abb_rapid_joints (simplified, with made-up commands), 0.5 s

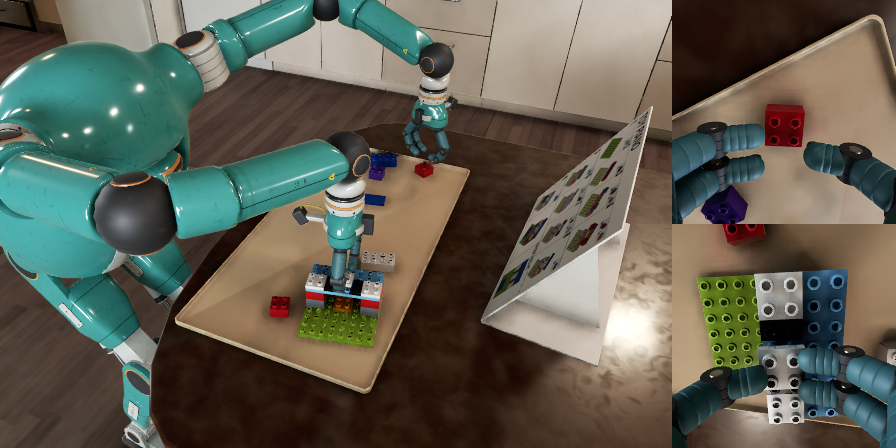R joints 128 44 -87 84 102 -84 -37, 553 -31 79, 0 -1 -100, -24 97 -1, 19, tips 0 -19 130, 12 17 131, -12 17 131. L joints 126 91 -108 86 -73 74 -11, 544 448 49, 0 0 -100, 89 -46 0, 24, tips 0 21 129, 12 -20 131, -12 -20 131. Torso joints 329. Base. Camera 832 -648 722, -34 71 -62, 90 43 0
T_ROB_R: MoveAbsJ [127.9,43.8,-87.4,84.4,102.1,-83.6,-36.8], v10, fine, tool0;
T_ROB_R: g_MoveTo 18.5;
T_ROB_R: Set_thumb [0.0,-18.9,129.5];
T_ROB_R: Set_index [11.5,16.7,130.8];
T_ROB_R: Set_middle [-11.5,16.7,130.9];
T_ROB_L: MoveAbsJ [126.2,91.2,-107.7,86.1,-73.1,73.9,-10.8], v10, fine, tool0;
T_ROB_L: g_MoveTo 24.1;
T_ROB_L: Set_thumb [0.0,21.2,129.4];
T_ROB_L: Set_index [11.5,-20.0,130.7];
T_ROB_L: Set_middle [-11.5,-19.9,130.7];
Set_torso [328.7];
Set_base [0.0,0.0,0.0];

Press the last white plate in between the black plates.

T_ROB_R: MoveAbsJ [126.7,42.1,-86.9,80.1,104.6,-85.7,-39.8], v40, fine, tool0;
T_ROB_R: g_MoveTo 3.7;
T_ROB_R: Set_thumb [0.0,-15.5,127.8];
T_ROB_R: Set_index [11.5,13.7,129.7];
T_ROB_R: Set_middle [-11.5,14.5,129.7];
T_ROB_L: MoveAbsJ [126.2,91.1,-107.7,86.0,-73.1,74.0,-10.8], v10, fine, tool0;
T_ROB_L: g_MoveTo 24.0;
T_ROB_L: Set_thumb [0.0,21.4,129.5];
T_ROB_L: Set_index [11.5,-19.7,131.2];
T_ROB_L: Set_middle [-11.5,-19.7,131.0];
Set_base [-0.1,0.2,0.0];
